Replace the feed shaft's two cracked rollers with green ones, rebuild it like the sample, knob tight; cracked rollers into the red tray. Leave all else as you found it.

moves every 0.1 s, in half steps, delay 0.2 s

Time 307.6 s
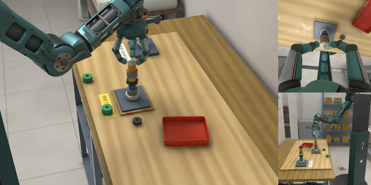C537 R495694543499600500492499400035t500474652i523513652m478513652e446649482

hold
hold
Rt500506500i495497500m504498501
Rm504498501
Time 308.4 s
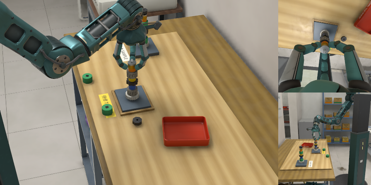C537 R495695543500600500492500400024t500480653i518511653m482511653e445649481

Rt500504498i495497497m504497497
Rt500507496i491495495m508496495
Rt500506498i494496497m504497497
R500500500
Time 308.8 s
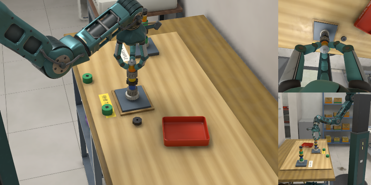C537 R495695543500600500492500400022t500481653i517510653m484509652e445649481

hold
hold
R500488500
R500474500
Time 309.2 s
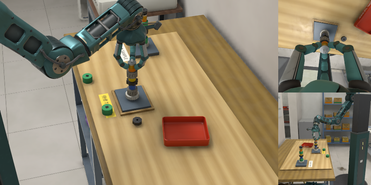C537 R495695543500600500492500400022t500481653i517510653m483510652e445649481

R500450500
R500434498
R496438489t500506498i494496498m505497498
R490454473t500507497i494495497m506496497
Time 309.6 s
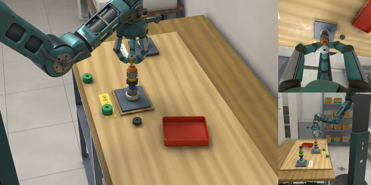C537 R495686543500600500492500400022t500481653i517510653m483510652e447648483

R482478448i493495497m506496497
R474500428i493495497m506496497
R466518418i493495496m506496497
R467532414i493495496m506496497
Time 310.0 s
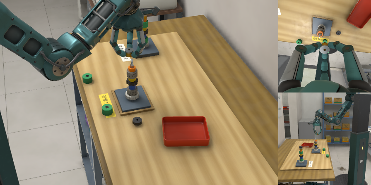C537 R491680532500600500492500400021t500481653i517510653m484509652e444652477

R470550421i493494496m506496497
R475564434i493495497m506496497
R482580448i493495497m506496497
R486590464i494495497m506496497
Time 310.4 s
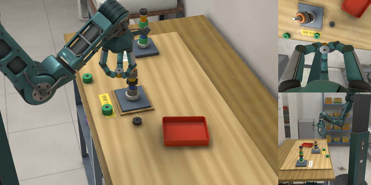C537 R484690515500600500492500400021t500481653i517510652m484509652e433660464

R491596477i493494497m506496498
R495596488i493494497m506496498
R499590496i493494497m506495497
R500580498t500507497i493494497m506495497
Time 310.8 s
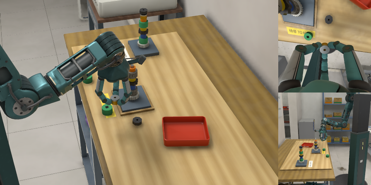C537 R482711509499600500492500400021t500481653i517510653m484509653e425663458

R500556500i494494497m506495497
R498534500i493494496m506495497
R498514500i493494496m506495497
R500504500t500505498i496495498m503497499
